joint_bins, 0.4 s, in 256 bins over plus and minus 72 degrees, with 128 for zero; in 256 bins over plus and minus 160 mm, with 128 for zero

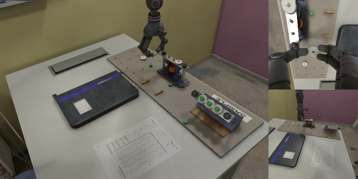R joints 84 71 -98 91 -76 -1 -28, 684 -640 151, -1 2 -100, -74 67 2, 26, tips 0 -26 158, 15 22 160, -15 22 160. Torso joints 793. Base. Camera -230 -836 705, 72 25 -65, 27 -96 -7

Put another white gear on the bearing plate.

131 131 124 113 129 133 107 18 128 128 128 128 128 128 128 128 128 128 128 128 128
